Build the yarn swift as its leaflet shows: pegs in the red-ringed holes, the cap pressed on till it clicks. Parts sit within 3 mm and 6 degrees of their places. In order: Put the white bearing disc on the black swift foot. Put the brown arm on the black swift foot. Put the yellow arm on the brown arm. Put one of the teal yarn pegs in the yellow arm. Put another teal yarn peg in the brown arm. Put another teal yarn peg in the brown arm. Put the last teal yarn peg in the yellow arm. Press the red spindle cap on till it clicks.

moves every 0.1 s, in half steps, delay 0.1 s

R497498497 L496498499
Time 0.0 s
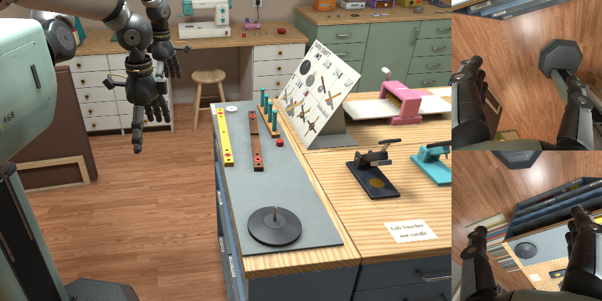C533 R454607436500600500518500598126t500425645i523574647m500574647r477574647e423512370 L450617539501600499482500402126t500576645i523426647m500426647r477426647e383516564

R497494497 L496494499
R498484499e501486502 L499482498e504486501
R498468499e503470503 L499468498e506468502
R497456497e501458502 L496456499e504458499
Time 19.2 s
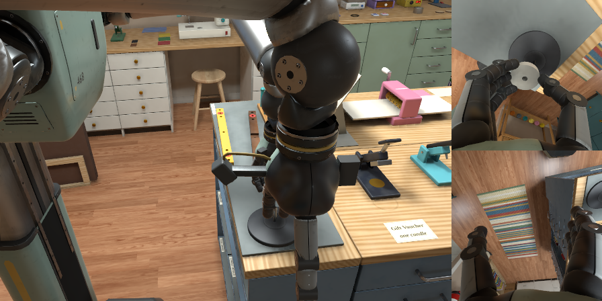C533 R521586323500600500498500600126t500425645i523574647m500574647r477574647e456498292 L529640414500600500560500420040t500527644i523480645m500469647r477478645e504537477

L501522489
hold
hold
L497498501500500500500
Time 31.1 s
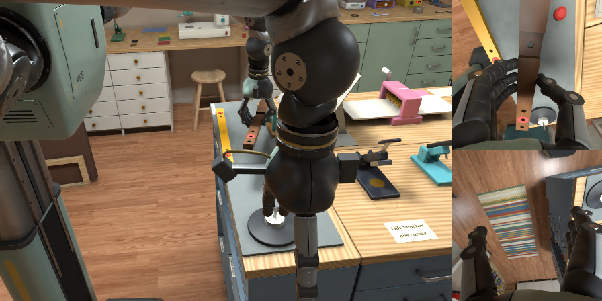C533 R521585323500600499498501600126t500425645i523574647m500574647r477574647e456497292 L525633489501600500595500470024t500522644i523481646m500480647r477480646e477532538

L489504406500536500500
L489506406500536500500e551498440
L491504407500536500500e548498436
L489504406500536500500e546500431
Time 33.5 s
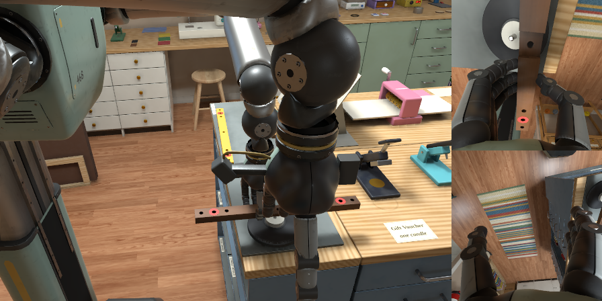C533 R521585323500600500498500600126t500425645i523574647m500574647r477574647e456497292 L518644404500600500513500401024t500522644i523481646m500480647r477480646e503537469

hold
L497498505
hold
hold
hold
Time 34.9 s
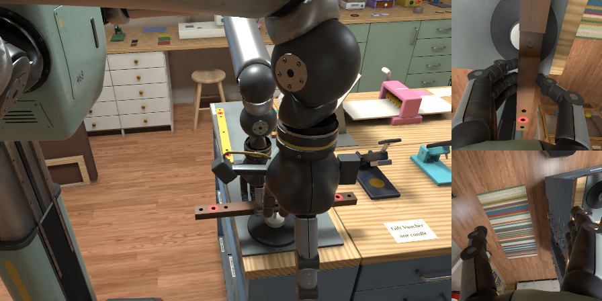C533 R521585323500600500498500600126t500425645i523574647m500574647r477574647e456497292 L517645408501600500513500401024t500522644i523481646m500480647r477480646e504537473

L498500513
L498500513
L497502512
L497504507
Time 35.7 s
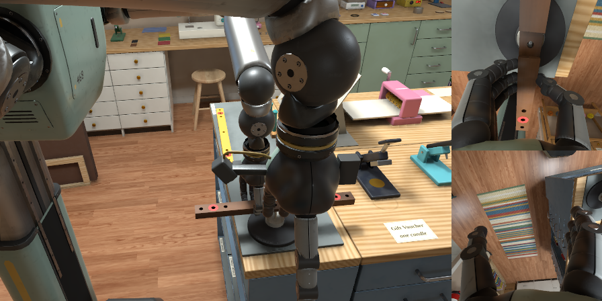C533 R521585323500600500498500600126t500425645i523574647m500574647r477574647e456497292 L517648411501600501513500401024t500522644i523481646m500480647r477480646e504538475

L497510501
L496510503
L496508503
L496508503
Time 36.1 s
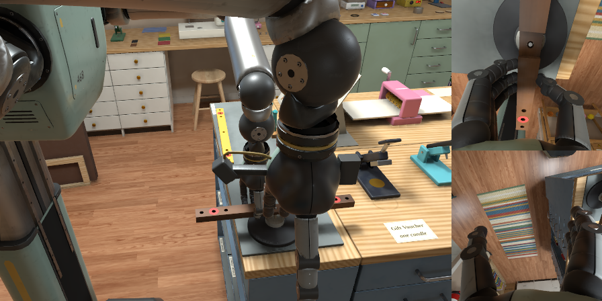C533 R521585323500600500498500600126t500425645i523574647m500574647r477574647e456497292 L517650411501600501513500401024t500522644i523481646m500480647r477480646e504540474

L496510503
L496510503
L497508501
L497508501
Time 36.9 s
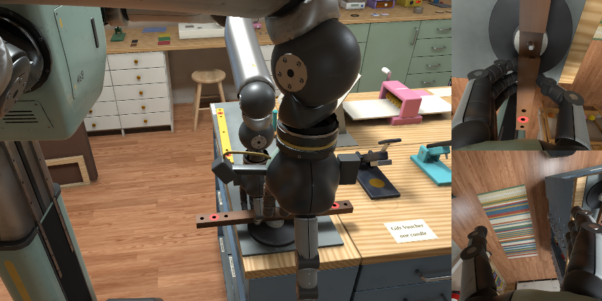C533 R521585323500600500498500600126t500425645i523574647m500574647r477574647e456497292 L517655411501600501513500401024t500522644i523481646m500480647r477480646e504543473

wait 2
Lt500483493i500510497m500510497r500509497
Lt500499500i500501500m500501500r500501500
L497500501t500501500i500499500m500499500r500499500
hold
Lt500500499i500499500m500499500r500499500
Lt500501500m500499500r500499500
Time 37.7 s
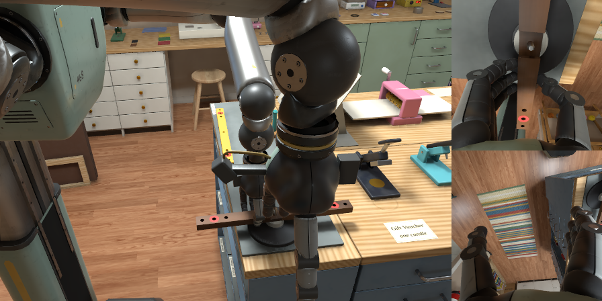C533 R521585323500600500498500600126t500425645i523574647m500574647r477574647e456497292 L517656411501600501513500401028t500524645i523479647m500479647r477479647e504543473

Lt500504500i500495500m500495500r500495500
Lt500508500i500491499m500491499r500493499
Li500492500m500493500r500494500
Lt500504500i500496500m500496500
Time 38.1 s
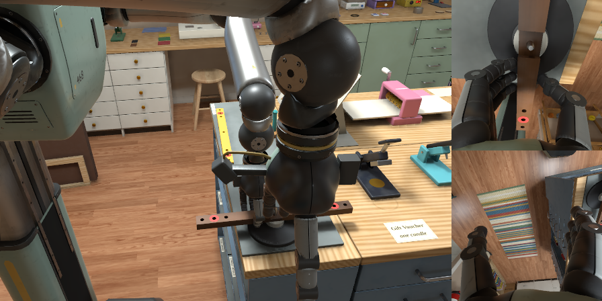C533 R521585323500600500498500600126t500425645i523574647m500574647r477574647e456497292 L517656411501600501513500401038t500528644i523473646m500473647r477474646e504544473

hold
hold
L498486504
L498468504
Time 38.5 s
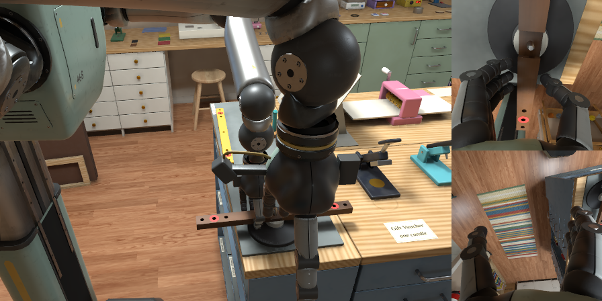C533 R521585323500600500498500600126t500425645i523574647m500574647r477574647e456497292 L517655411501600501513500401042t500531644i523471647m500471647r477472647e504543473

L494456517500494500500t500502501i500498500m500498500r500497500
L491454542500482500500
L487464569500472500500
L484482585498466499500r500499500
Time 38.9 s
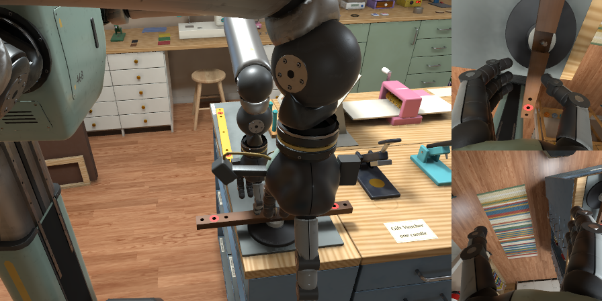C533 R521585323500600500498500600126t500425645i523574647m500574647r477574647e456497292 L516646419502600501525501403046t500533645i523469647m500469647r477469647e503537483

L482496593498464499500
L482500593499462502500
L480500593501462503500
L480500593500462500500e473498580
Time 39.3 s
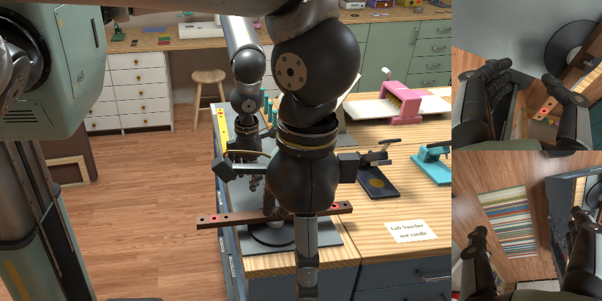C533 R521585323500600500498500600126t500425645i523574647m500574647r477574647e456497292 L512646440501600501551500414046t500533645i523469647m500469647r477469647e499538504

L483500592500462500500e469496580
L482500593500462500500e462498584
L482500593500464500500
L482498593500464500500
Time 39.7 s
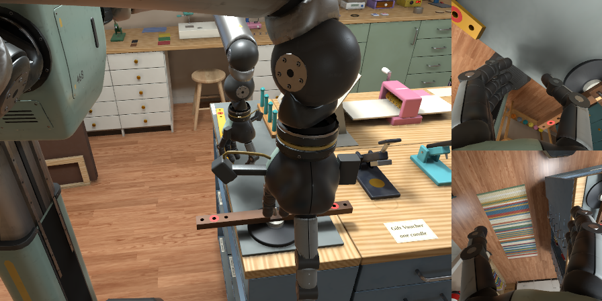C533 R521585323500600500498500600126t500425645i523574647m500574647r477574647e456497292 L509646460501600501573500432046t500533645i523469647m500469647r477469647e491537522

L483498592500462500500
L483500592500462500500
L483500592499464502500
L482500589499464502500
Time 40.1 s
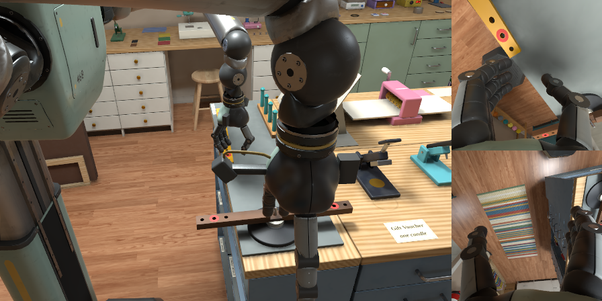C533 R521585323500600500498500600126t500425645i523574647m500574647r477574647e456497292 L506646481500600500590500456046t500533645i523469647m500469647r477469647e477538539

Re505502503 L483500592500462500500e435498558
L483500592500462500500e434498551
L484500590500462500500e430500549
L484500590500462500500
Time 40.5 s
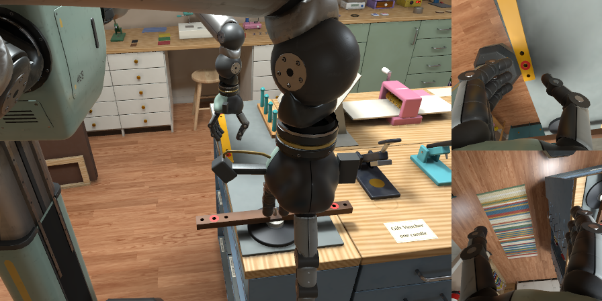C533 R521585323500600500498500600126t500425645i523574647m500574647r477574647e456498292 L503646501500600500599500484046t500533645i523469647m500469647r477469647e461538551

L483502587500464500500
L485508584500466500500
L488518563501474498500
L494530532
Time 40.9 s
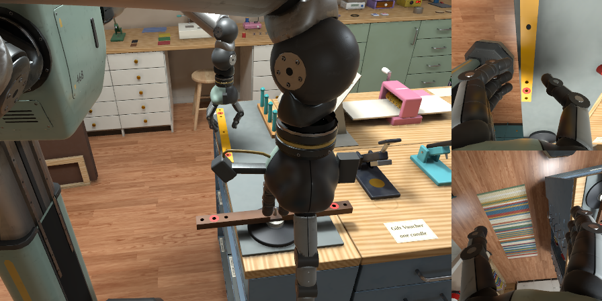C533 R521585323500600499498501600126t500425645i523574647m500574647r477574647e456498292 L500648519500600500600500508046t500533645i523469647m500469647r477469647e447540558

L498530510502496501500
hold
hold
hold
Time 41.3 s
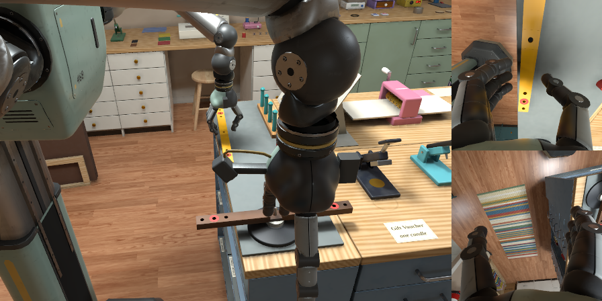C533 R522585323500600499498501600126t500425645i523574647m500574647r477574647e456498292 L500652520500600500599500510046t500533645i523469647m500469647r477469647e448541557

L496498498
hold
hold
L498498495
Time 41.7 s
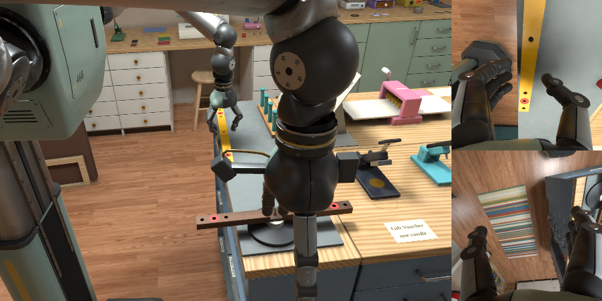C533 R521585323500600499498501600126t500425645i523574647m500574647r477574647e456498292 L500652520500600500600500510046t500533645i523469647m500469647r477469647e448541557

hold
hold
hold
L498512499
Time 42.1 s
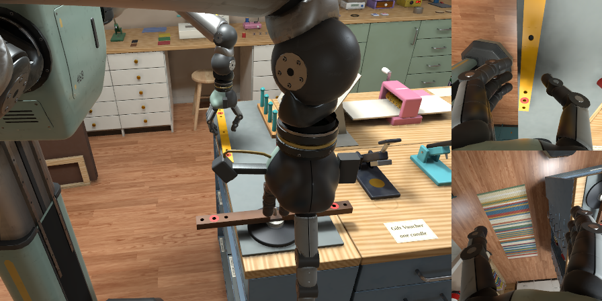C533 R521585323500600499498501600126t500425645i523574647m500574647r477574647e456498292 L500652519500600500600500510046t500533645i523469647m500469647r477469647e448541557

L501526498
L503538499
L502542501
L497536501
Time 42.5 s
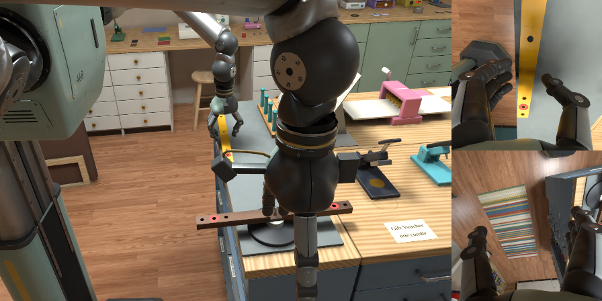C533 R521585323500600499498501600126t500425645i523574647m500574647r477574647e456498292 L500660519500600500600500510046t500533645i523469647m500469647r477469647e452544556

L497528501
L497514501
hold
hold
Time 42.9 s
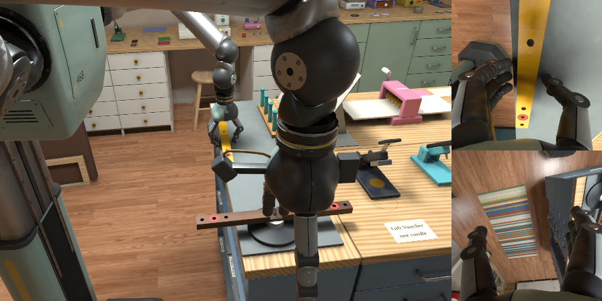C533 R521585323500600499498501600126t500425645i523574647m500574647r477574647e456498292 L500664519500600500599500510046t500533645i523469647m500469647r477469647e453546555

Lt500497500i500502500m500502500r500502500
Lt500494500i500505500m500506500r500505500
Lt500491500i500509500m500509500r500508500
Lt500489500i500511500m500511500r500511500
Li500508500m500507500r500508500
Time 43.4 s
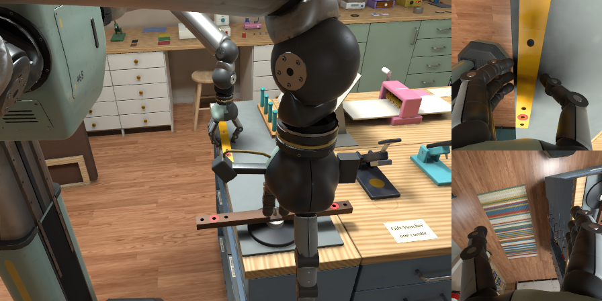C533 R521585323500600499498501600126t500425645i523574647m500574647r477574647e456498292 L500664519500600500600500510035t500527645i523475647m500475647r477474647e453546555

Lt500490497i500504499m500505499r500504499
Lt500480492i500509497m500510497r500509497
Lt500469484i500515494m500516494r500515494
Lt500468483i500517494m500518493r500517494
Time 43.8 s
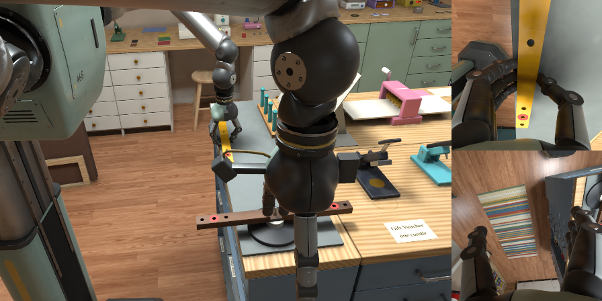C533 R521585323500600499498501600126t500425645i523574647m500574647r477574647e456498292 L500664519500600500600500510025t500522645i523479646m500479647r477479646e453546555

Lt500468483i500519493m500520492r500519493
Lt500469484
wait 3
L498498499
hold
hold
L498478499
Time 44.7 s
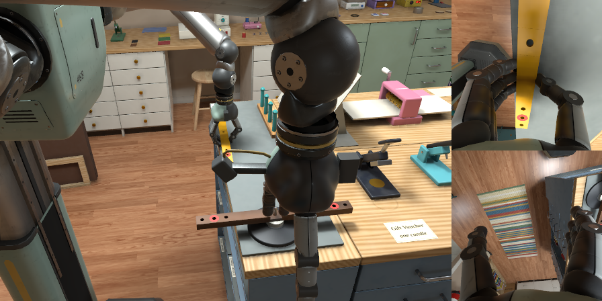C533 R521585323500600499498501600126t500425645i523574647m500574647r477574647e456498292 L500664519500600500600500510024t500520644i523479646m500479647r477479646e453546555

L500456496
L504438482
L510428460
L519444432500500500500
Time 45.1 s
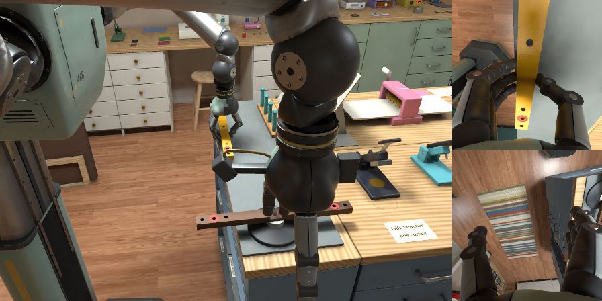C533 R521585323500600499498501600126t500425645i523574647m500574647r477574647e456498292 L501654517500600500599500510024t500520644i523479646m500479647r477479646e452542556

L529470407
L531486397
L531488397
L532486396
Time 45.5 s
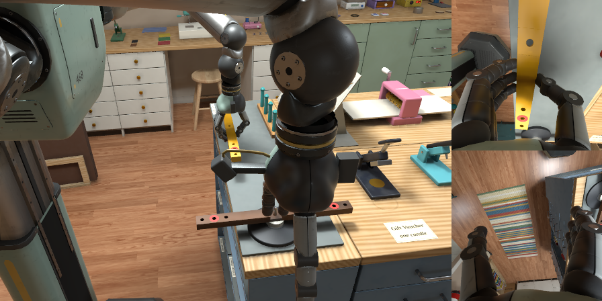C533 R521585323500600499498501600126t500425645i523574647m500574647r477574647e456497292 L508648497500600500600500510024t500520644i523479646m500479647r477479646e468541546

L528486398
L529486401501498498500e579496422
L533486398
L531488397
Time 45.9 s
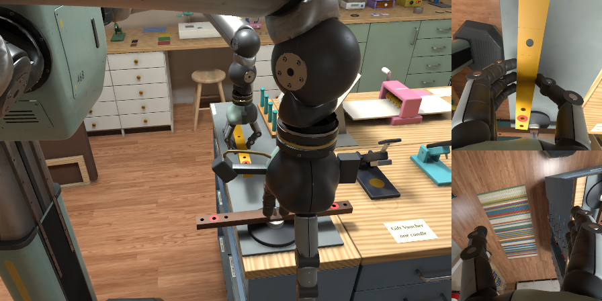C533 R521585323500600499498501600126t500425645i523574647m500574647r477574647e456497292 L515646473500600500599500511024t500520644i523479646m500479647r477479646e485541530

L530488399
L534486396
L531488397501498498500
L531488397e545496395
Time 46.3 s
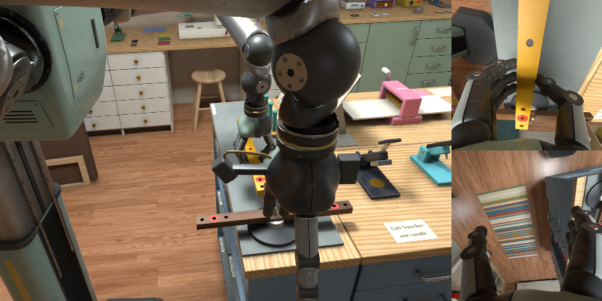C533 R521585323500600499498501600126t500425645i523574647m500574647r477574647e456497292 L522643450500600499599500511024t500520644i523479646m500479647r477479646e496542511

Re505498504 L531486397e536482391
L533486398e528476389
L532486400e519486390
L531486397
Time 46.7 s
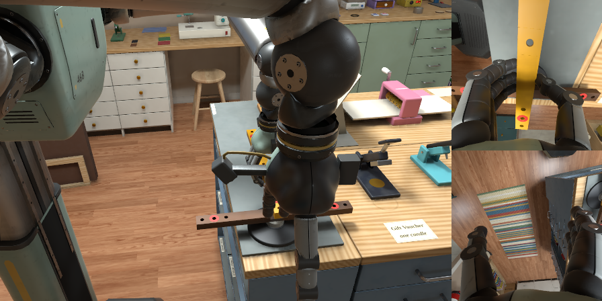C533 R521585323500600499498501600126t500425645i523574647m500574647r477574647e456497292 L529641427500600500599500512024t500520644i523479646m500479647r477479646e503538487

L530486399501498498500
L529490405
L527494415
L517510446
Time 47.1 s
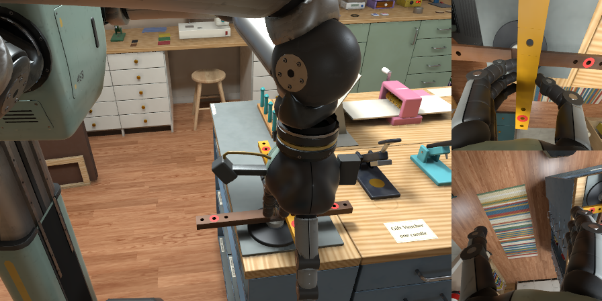C533 R521585323500600500498500600126t500425645i523574647m500574647r477574647e456497292 L536639405500600500599500513024t500520644i523479646m500479647r477479646e503540464

L505524476
L501520498t500470485m500520492
hold
hold
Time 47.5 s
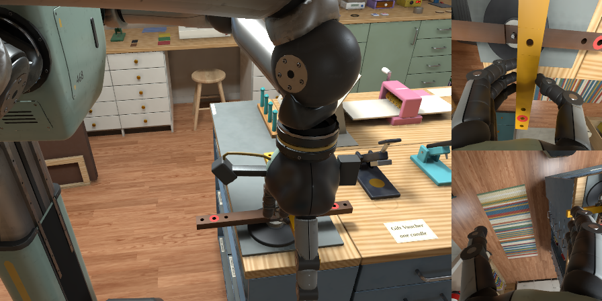C533 R521585323500600500498500600126t500425645i523574647m500574647r477574647e456497292 L538643400500600500599500513024t500520644i523479646m500479646r477479646e502543459

hold
hold
hold
L496498505
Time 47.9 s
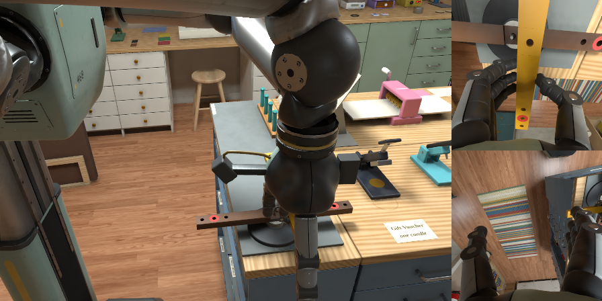C533 R521585323500600500498500600126t500425645i523574647m500574647r477574647e456497292 L538643400500600500599500513024t500520644i523479646m500479646r477479646e502543459

hold
hold
hold
hold
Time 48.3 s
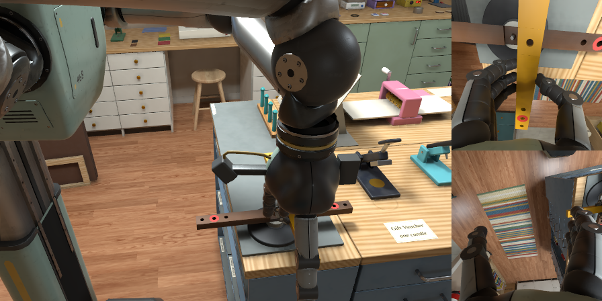C533 R521585323500600500498500600126t500425645i523574647m500574647r477574647e456497292 L538643400500600500599500513024t500520644i523479646m500479646r477479646e502543460

L495498502
L492498503
L488500501499500502500
L487502500
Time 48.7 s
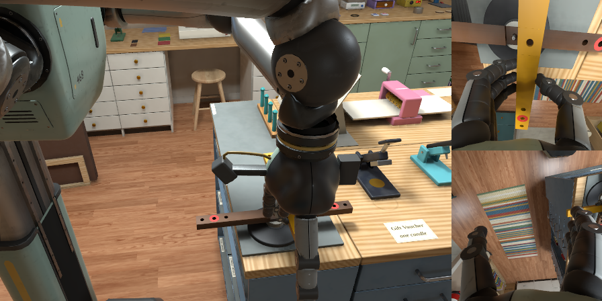C533 R521585323500600500498500600126t500425645i523574647m500574647r477574647e456497292 L537644400500600499599500513024t500520644i523479646m500479646r477479646e502543460

L487502500499500502500
L488500501501500503500
L488502503500498504500
L486502502
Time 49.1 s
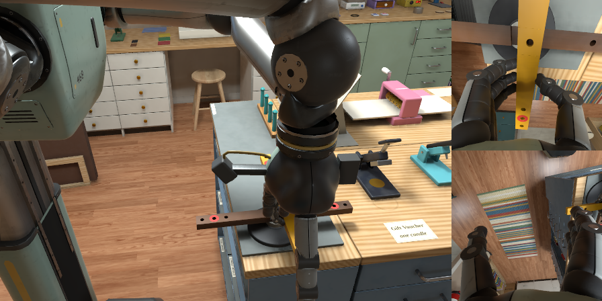C533 R521585323500600500498500600126t500425645i523574647m500574647r477574647e456497292 L535645399497600499599503513024t500520644i523479646m500479646r477479646e502544460

L487502500499500502500
L487502500499500502500
L487502500499500502500
L488502501499500502500
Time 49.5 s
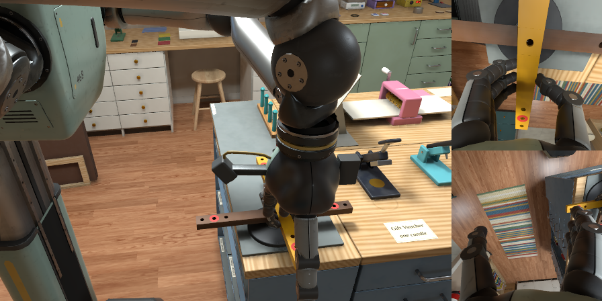C533 R521585323500600500498500600126t500425645i523574647m500574647r477574647e456497292 L532646399496600498599504513024t500520644i523479646m500479646r477479646e502545461

L490504502
L495506502
L496508503
L499508502
